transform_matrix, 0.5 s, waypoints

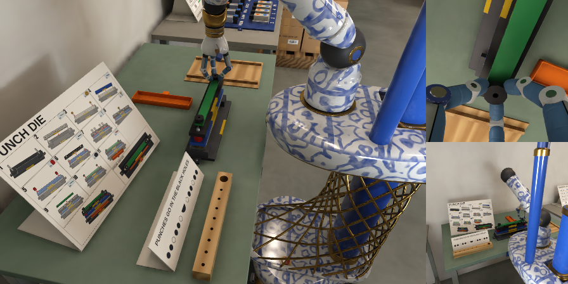R 424 -121 956, -1 -1 -100, 98 -17 -1, 20, tips 0 -19 145, 14 9 145, -16 9 145. Base. Camera 233 855 1530, 15 -73 -66, -98 -20 0
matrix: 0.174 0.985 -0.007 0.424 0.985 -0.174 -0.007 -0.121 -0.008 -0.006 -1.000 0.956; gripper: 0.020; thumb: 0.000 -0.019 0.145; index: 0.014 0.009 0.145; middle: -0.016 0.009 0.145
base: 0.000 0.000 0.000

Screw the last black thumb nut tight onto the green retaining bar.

matrix: 0.959 0.284 -0.011 0.425 0.284 -0.959 -0.002 -0.120 -0.011 -0.001 -1.000 0.957; gripper: 0.006; thumb: 0.000 -0.002 0.136; index: -0.005 -0.004 0.132; middle: 0.006 -0.005 0.131
